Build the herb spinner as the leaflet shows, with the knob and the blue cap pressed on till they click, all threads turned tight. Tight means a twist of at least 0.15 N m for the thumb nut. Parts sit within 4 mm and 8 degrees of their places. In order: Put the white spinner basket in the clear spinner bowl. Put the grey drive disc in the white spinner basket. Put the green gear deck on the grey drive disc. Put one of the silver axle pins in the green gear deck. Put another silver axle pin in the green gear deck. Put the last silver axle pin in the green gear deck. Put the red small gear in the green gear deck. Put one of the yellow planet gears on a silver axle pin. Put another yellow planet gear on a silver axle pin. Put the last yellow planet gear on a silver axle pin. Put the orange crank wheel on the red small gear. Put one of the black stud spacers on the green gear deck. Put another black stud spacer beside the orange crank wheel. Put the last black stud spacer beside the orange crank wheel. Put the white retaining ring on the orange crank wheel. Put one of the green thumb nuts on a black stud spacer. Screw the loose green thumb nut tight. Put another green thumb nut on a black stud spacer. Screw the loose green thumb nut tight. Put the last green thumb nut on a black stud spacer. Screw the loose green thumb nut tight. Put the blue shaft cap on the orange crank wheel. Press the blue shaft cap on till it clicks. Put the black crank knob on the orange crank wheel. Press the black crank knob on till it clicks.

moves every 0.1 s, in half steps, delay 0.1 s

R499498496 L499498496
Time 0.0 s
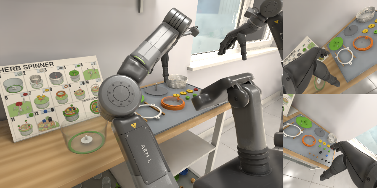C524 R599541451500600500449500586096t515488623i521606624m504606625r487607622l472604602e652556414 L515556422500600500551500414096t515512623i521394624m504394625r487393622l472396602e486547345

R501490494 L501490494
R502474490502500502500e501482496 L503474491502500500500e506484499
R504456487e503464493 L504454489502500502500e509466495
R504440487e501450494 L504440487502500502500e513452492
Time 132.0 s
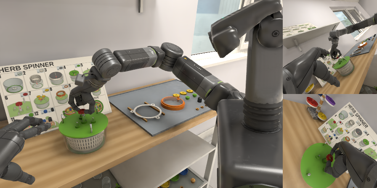C524 R447585395500600500409500542011t518529606i518564608m507545562r490543556l478542551e529542440 L442572330512564576490577437096t515512623i521394624m504394625r487393622l472396602e482559221

hold
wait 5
R502500502
R503504504
R503508504
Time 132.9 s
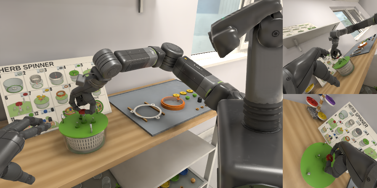C524 R448586396500600500409500542011t518529606i518564608m507545562r490543556l478542551e529542440 L442572330512564576490577437096t515512623i521394624m504394625r487393622l472396602e482559221

R502510502
R502510502
R502510502
R502508502t500505498i501491495
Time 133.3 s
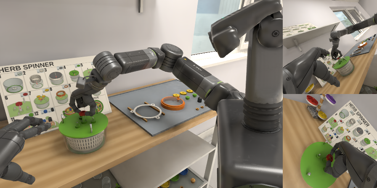C524 R448588396500600500409500542011t518529606i518564608m507545562r490543556l478542551e529543440 L442572330512564576490577437096t515512623i521394624m504394625r487393622l472396602e482559221

R502508502
R502508502
R502510502
R502510502
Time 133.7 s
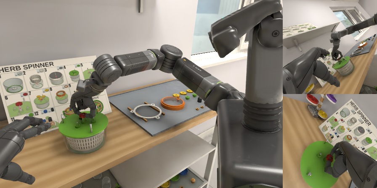C524 R448590396500600500409500542011t518529606i518564607m507545562r490543556l478542551e529544441 L442572330512564576490577437096t515512623i521394624m504394625r487393622l472396602e482559221

R504510501
R504510499
R502508500
R502508502
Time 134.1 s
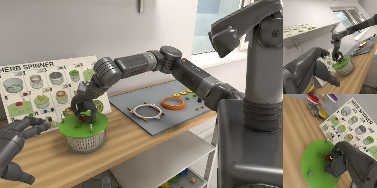C524 R448593396500600500410500543011t518529606i518564607m507545562r490543556l478542551e528545441 L442572330512564576490577437096t515512623i521394624m504394625r487393622l472396602e482559221

R502508502
R502506502
hold
hold
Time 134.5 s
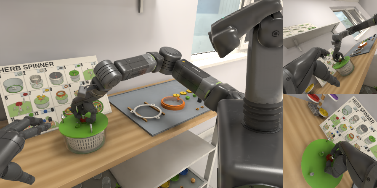C524 R448594396500600500409500542011t518529606i518564607m507545562r490543556l478542551e528546441 L442572330512564576490577437096t515512623i521394624m504394625r487393622l472396602e482559221

Rt500503499i501496498
Rt500500501i500499500
Rt500499500i500501500
R502498502t500498500i500501500
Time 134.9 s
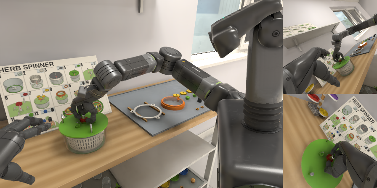C524 R448594396500600500409500542012t518528607i518565607m507545562r490543556l478542551e528546441 L442572330512564576490577437096t515512623i521394624m504394625r487393622l472396602e482559221

Rt500497500i500502500
Rt499497500i499503500
R502494502t499492501i499508500m500499504r500500503l500498503
R504488501t498490501i499510500m500498507r500499504l500499503
